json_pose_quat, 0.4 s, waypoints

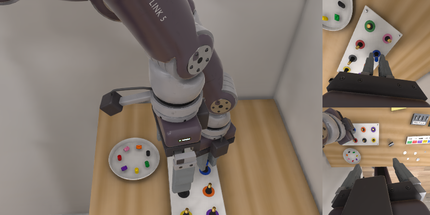R 414 -10 258, 0 0 -100, 0 -100 0, 94. L 530 101 54, 0 0 -100, 98 21 0, 18. Camera 318 -321 718, 16 67 -72, 97 -23 0
{"right": {"position": [0.414, -0.010, 0.258], "rotation": [0.001, 1.000, 0.000, -0.001], "gripper": 0.094}, "left": {"position": [0.530, 0.101, 0.054], "rotation": [0.000, 0.628, 0.778, 0.003], "gripper": 0.018}}

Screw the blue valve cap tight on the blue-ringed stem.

{"right": {"rotation": [0.000, 1.000, 0.000, 0.000]}, "left": {"rotation": [-0.001, 0.235, 0.972, 0.003]}}
